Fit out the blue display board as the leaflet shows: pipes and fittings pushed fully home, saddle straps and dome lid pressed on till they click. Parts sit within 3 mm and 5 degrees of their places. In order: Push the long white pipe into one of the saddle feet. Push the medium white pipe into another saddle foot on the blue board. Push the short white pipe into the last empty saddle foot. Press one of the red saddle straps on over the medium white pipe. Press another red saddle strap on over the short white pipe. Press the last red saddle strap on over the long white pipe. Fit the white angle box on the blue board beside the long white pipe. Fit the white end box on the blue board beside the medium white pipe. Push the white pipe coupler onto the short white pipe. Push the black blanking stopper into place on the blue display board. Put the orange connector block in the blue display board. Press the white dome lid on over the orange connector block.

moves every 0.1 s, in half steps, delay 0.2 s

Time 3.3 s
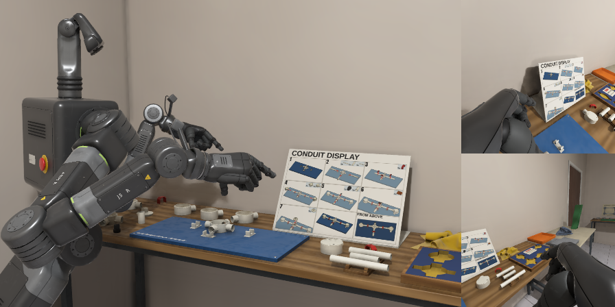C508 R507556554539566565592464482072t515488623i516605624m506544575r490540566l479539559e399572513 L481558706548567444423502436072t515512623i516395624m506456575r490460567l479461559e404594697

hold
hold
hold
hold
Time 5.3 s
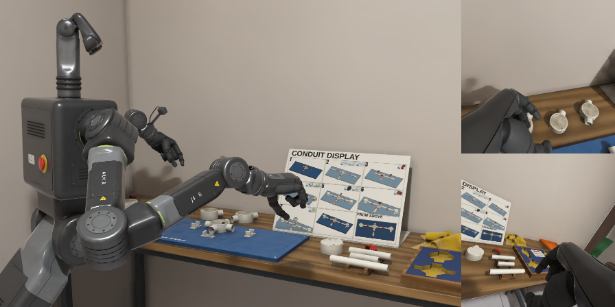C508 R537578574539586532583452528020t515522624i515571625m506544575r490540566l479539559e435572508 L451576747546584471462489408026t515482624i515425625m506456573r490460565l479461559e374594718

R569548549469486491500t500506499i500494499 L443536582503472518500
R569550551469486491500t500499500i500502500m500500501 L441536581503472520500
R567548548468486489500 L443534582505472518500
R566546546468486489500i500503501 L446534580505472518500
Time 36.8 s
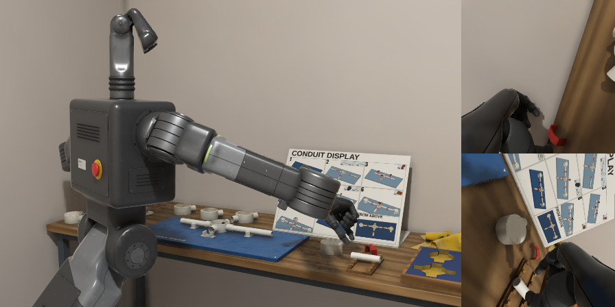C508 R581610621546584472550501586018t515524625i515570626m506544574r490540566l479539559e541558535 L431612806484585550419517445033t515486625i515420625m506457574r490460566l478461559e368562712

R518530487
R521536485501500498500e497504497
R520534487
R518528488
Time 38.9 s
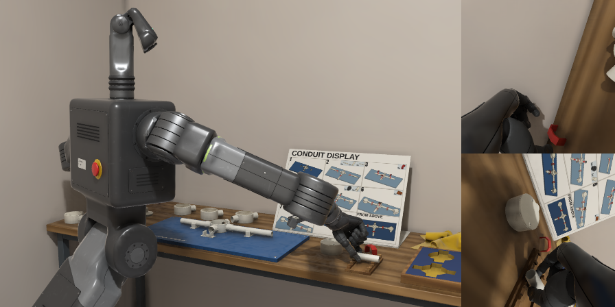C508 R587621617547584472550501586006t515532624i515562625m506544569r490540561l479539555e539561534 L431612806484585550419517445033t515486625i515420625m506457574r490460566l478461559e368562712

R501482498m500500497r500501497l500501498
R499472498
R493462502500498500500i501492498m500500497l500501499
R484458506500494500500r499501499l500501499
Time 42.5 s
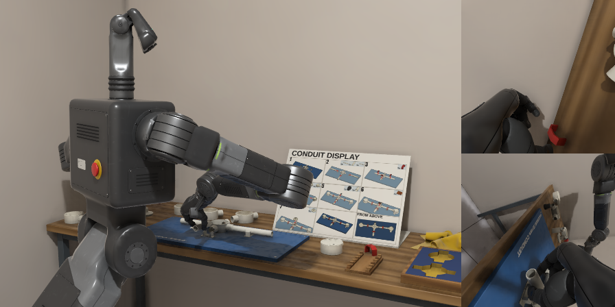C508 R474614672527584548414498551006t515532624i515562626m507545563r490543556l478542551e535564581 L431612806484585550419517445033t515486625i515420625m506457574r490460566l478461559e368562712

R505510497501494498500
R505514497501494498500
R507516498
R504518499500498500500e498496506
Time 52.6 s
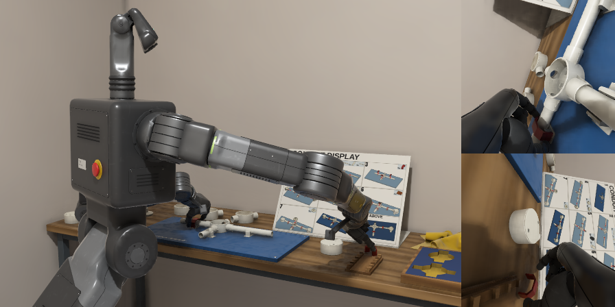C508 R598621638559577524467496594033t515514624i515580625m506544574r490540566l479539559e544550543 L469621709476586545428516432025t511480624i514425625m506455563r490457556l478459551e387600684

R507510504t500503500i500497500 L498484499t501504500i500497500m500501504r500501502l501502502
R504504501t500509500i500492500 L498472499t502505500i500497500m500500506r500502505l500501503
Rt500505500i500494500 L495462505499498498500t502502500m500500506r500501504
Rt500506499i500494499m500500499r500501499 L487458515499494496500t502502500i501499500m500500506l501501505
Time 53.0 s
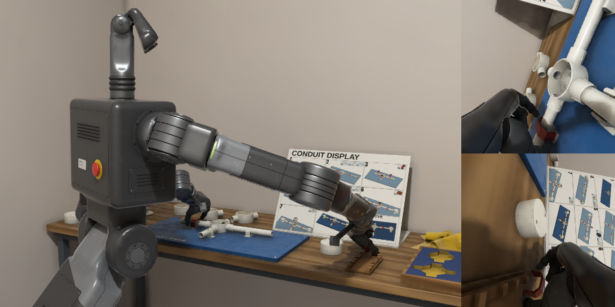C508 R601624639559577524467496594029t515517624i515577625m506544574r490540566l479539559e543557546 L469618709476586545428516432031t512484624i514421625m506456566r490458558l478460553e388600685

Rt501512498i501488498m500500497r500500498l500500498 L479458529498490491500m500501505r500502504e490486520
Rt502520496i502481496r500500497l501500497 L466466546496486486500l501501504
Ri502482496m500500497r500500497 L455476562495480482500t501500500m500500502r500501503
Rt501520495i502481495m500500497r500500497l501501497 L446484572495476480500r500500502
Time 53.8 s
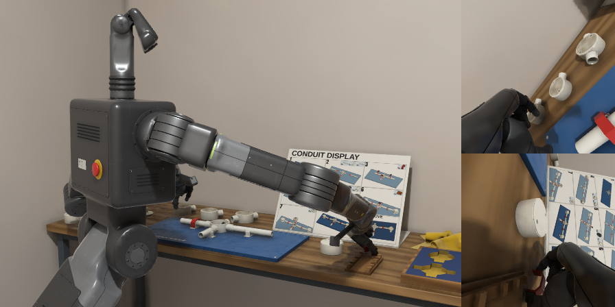C508 R601625639559577524467496594020t515523624i515571625m506544568r491540560l479540555e543557546 L453607732487593534454525415033t515486624i515420625m506456574r490460565l478461559e372593688

Rm500500497r500501498l500501498 L438498584495472476500e466488488
R500496500 L439498582494472477500e475494487
R500492500m500500497r499501498l500501498 L439498582494472477500e484496489
R500482500 L439498582495472476500e490500491
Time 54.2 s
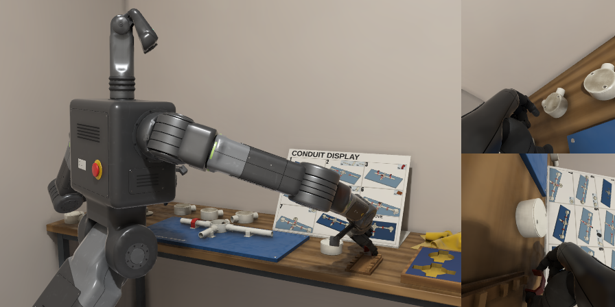C508 R600624640559577524467496594020t515523624i515571625m506544565r491541558l479541552e543557546 L440607750498596527477526406033t515486624i515420625m506456574r490460566l478461560e364590687

R500470500 L442498579496472476500e497502495
R494460500m500501499r500502499l500501499 L440498580494470477500e504502501
R482454503500496500500e510456488 L440498580494472477500e510500507
R466450511500492500500 L440498580495472476500e511498512
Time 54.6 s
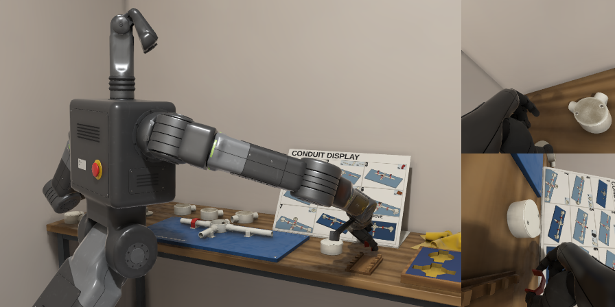C508 R600620640559577524467496594020t515523624i515571625m506544563r490541557l478541551e544554545 L429608766509597524499524403033t515486624i515420625m506456574r490460566l478461560e363589686

R448456516500490500500 L440498579495472476500
R427466521500488500500 L440498580496472478500
R411474529500486500500 L440500580496472478500
R404484531499484502500e505462510 L442506579494472477500
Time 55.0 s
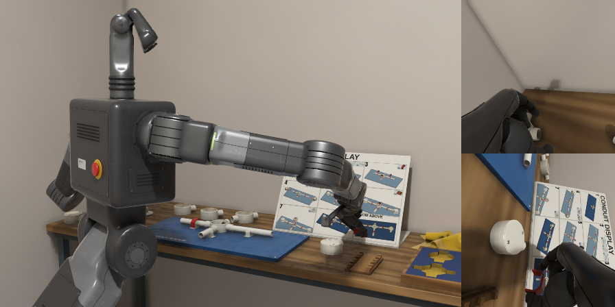C508 R589610644558577528460496592020t515523624i515571625m506545562r490543556l478542551e546541543 L415608787523595522527515405033t515486624i515420625m506456574r490460566l478461560e367589690

R401492532501484502500e502490507 L446510574494472477500
R397496533501482502500 L450514565497476480500
R399498532499482502500 L460514551498480485500
R398498531500484500500 L473508536499486489500
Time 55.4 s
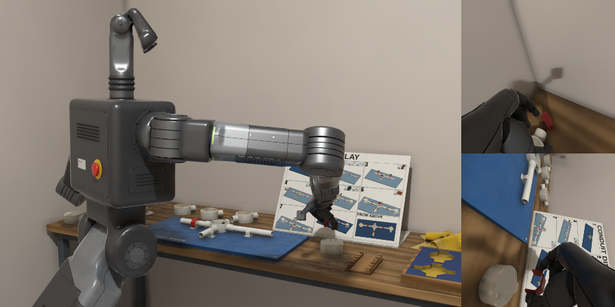C508 R567608651553577535449496586020t515523624i515571625m506545562r490543556l478542551e547539544 L403611803535591523547504412033t515486624i515420625m506456574r490460566l478461560e372586697

R400498530500484500500 L484506520499492496500
R400498530502482501500 L493500509501496498500
R401498532502484501500 L500496500500498500500
R401500532500484500500
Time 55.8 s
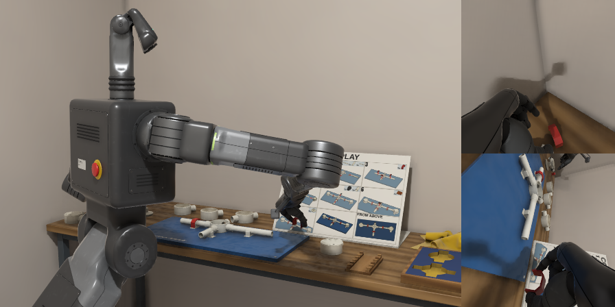C508 R545607659549577542438496579020t515523624i515571625m506545562r490543556l478542551e546546547 L399612809539589524553500415033t515486624i515420625m506456574r490460566l478461560e375584700

R399498532500482500500 L501498498
R402498530500482500500
R399498532500484500500
R401498532499484502500
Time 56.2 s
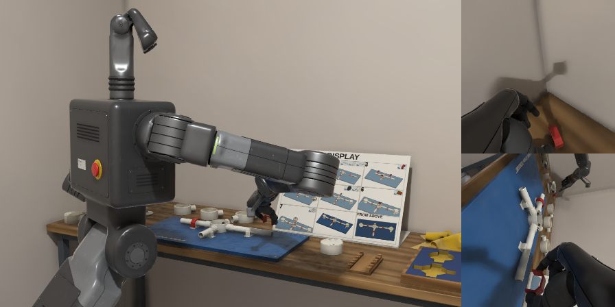C508 R525607666544577547430496571020t515523624i515571625m506545562r490543556l478542551e545551553 L399612809538589524554500416033t515486624i515420625m506456574r490460566l478461560e375584700

R399500532501482502500
R399502532502482501500
R404502531500484500500e477520566
R409508528500486500500e475518566
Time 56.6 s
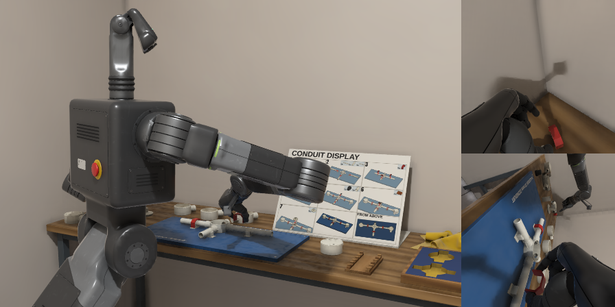C508 R503608673537577552421496562020t515523624i515571625m506545562r490543556l478542551e542557565 L399613809538589524554500416033t515486624i515420625m506456574r490460566l478461560e375584700

R418514524500486500500e473522559
R439518518500488500500e475522543
R461516512502492501500e480518527
R477514506
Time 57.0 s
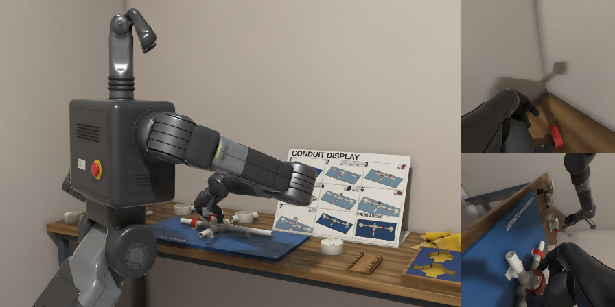C508 R483611680531577556415496552020t515523624i515571625m506545562r490543556l478542551e536563580 L399613809538589524554500416033t515486624i515420625m506456574r490460566l478461560e375584700

R492510500
R499504498
hold
hold
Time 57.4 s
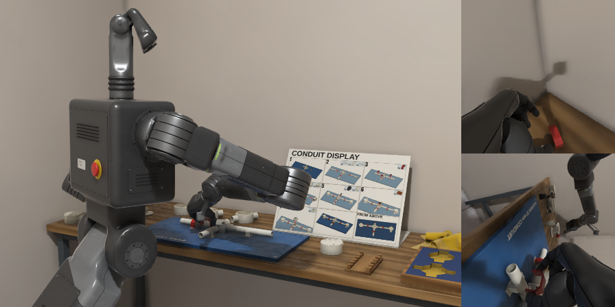C508 R479613681530577557414496551020t515523624i515571625m506545562r490543556l478542551e534566582 L399613809538589524554500416033t515486624i515420625m506456574r490460566l478461560e375584700

L501496498
hold
R503500497 L503494497
hold
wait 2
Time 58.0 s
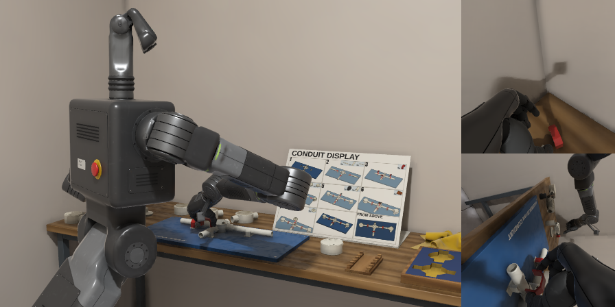C508 R480614681530577557414496551020t515523624i515571625m506545562r490543556l478542551e534566582 L399612809538589524554500416033t515486624i515420625m506456574r490460566l478461560e375584700

R502502499
R502506499498500499500
R502510499 L501496498
R502514499498500499500t500519495i503480495
R503514497
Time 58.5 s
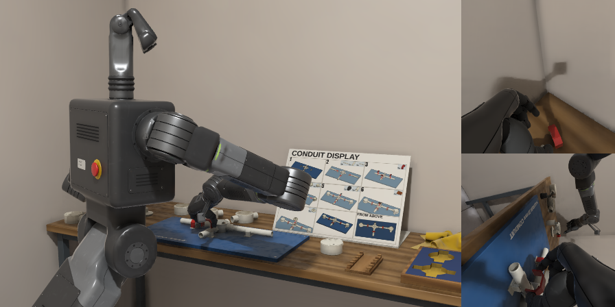C508 R480615681530577556414496551020t515523624i515571625m506545562r490543556l478542551e534566582 L399612809538589524554500416033t515486624i515420625m506456574r490460566l478461560e375584700

R502512499
R501512498
R501512498
R501514498
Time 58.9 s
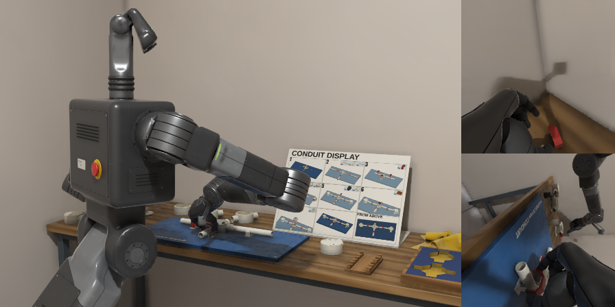C508 R481618681530577556414497551020t513523624i515571625m506545562r490543556l478542551e533567582 L399612809538589524554500416033t515486624i515420625m506456574r490460566l478461560e375584700

R501516498
R501512498
R501508498
hold
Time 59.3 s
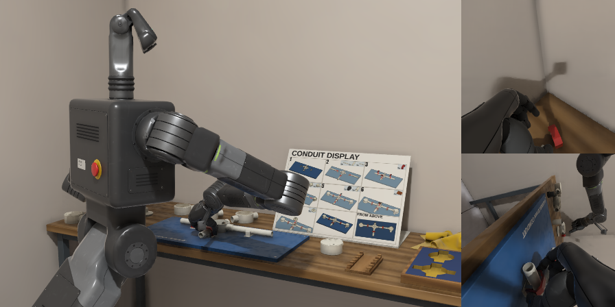C508 R480621681530577556414497551020t513523624i515571625m506545562r490543556l478542551e532569581 L399612809538589524554500416033t515486624i515420625m506456574r490460566l478461560e375584700

hold
hold
R502502499t502510498i502490498 L506508502
R502500499t500501500i500500501 L511520505
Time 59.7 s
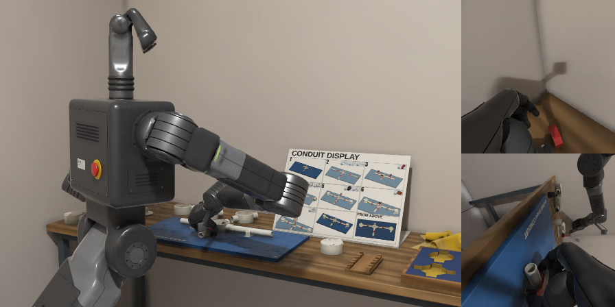C508 R480622681530577556414496551020t513522624i514571625m506545562r490543556l478542551e532569581 L399612809538589525554500416033t515486624i515420625m506456574r490460566l478461560e375584700

R501498498t500499500i500501500 L517532507500498500500
R501498498t500498500i500501500 L521536508
Rt500498500i500502499 L517536507
R501496498t500498500i500502500 L513528506
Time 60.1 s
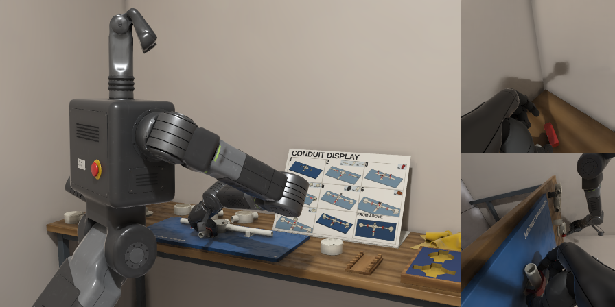C508 R480622681530577556414497551024t513520624i514573625m506545562r490543556l478542551e532569581 L402619811538589525554500416033t515486624i515420625m506456574r490460566l478461560e379585701

R501490498t501495500i500506500m500499504r500500503l500498503 L509518505
R501482498i500505500m500499506r500499504 L506512502t500497500i500502500
R501472498t502497500i501503500m500500506r500498507l501498506 L504504499t500492500i500508500
R505464497m500500506l500500504 Lt500488500i500512500
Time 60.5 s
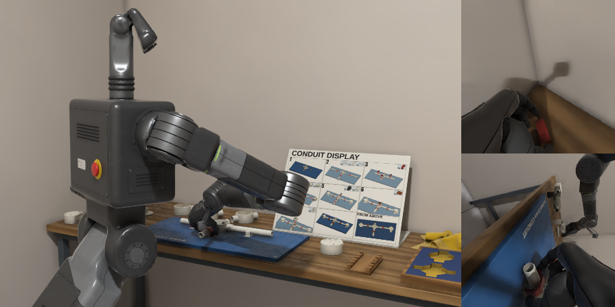C508 R480620681530577556414497551028t513517624i514577625m506544565r490542557l478541552e532569581 L404624812538589525554500416033t515486624i515420625m506456574r490460566l478461560e381585702

R517458490501504498500m500500506r500500504l501500503 Lt500497500i500503500
R532456484500508500500t500499500r500500502l500500502 Lt501492499i501508499m500500498r500500498l501499498
R553462474500514500500r500500502 Lt501485497i502515497m500500497r500500497
R570472468500518500500l500500502 Lt501481496i502518496m500500497l501500497
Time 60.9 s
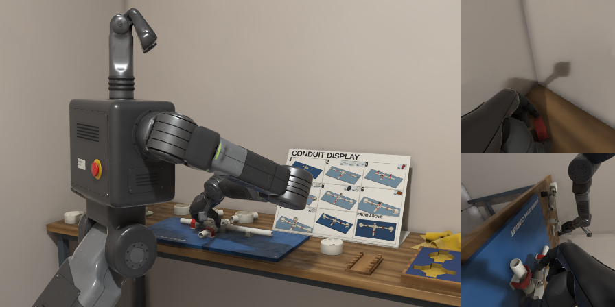C508 R484611679532577555416497553031t515515624i515579625m506544573r490541564l479540557e536564579 L404624812538589525554500416022t515479624i515427625m506456574r490460565l479461559e382585702

R582480461500522500500r500500502 Lm500500497r500500497l501500497
R589484459500524500500 Lt502479495i502519495m500500497r500500497
R592490455500524500500l501499501 L501498498m500500497l500500498
R594492456500524500500 Li502520495m500500497r500500497l500500498
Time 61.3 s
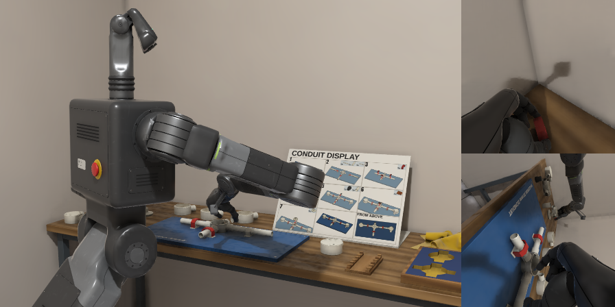C508 R501607671540577549425497566032t515515624i515579625m506544574r490541566l478540559e541561566 L404624812538589525554500416020t515477624i515429625m506456569r490460561l479461556e382585702

R594494456500524500500
R593492458500524500500e508480444 Lt502480495m500500497r500499497l500499498
R591492457498524499500e507478448 L501494498
R591492457499524498500e504482451 L501490498m500500497l500499498
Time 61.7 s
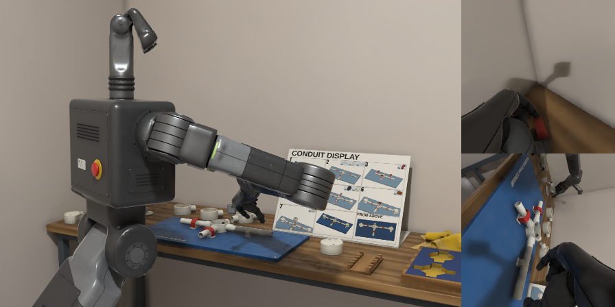C508 R520605663547577542437496577032t515515624i515579625m506544574r490541566l479539560e543559555 L404624812538589525554500416020t515477624i515429625m506456567r490460559l479460554e382585702

R593492458501524498500e501484452 L499480498
R589490459500524500500 L501470498m500499498r500499499l500499499
R579490462500522500500 L507458491500502500500e485492502
R565492469500518500500 L513452483500504500500
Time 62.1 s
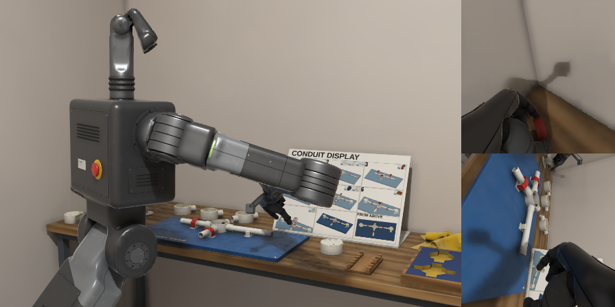C508 R540604653554577533452497587032t515515624i515579625m506544574r490541566l479539560e544554543 L404622812538589525554500416020t515477624i514429625m506456563r490459557l478459552e381585702

R543494479500512500500 L526452468500508500500r499499499
R527496487 L540458453500512500500
R512496493501502498500 L553468438500516500500
R505498497 L563474426500520500500
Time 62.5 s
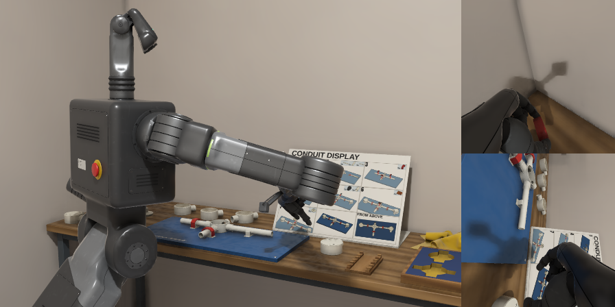C508 R552603647557578526462497592032t515515624i515579625m506544574r490541566l479539560e543552537 L409612807539589523551500414021t515477624i514429625m506455563r490458556l478459551e378585701

L566482421500520500500
L569488418498520499500
L572494416498522499500e492518469
L574498415498522499500e494518471
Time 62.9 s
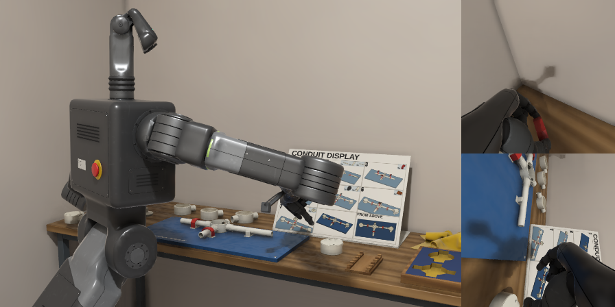C508 R553602647558577526462497593032t515515624i515579625m506544574r490541566l479539560e543552536 L424607789542589517537501407021t515477624i514429625m506455563r490458556l478459551e376591692

L572498416501522498500e499518473
L572500416500522500500
L574498417498522499500
L571498418498520499500
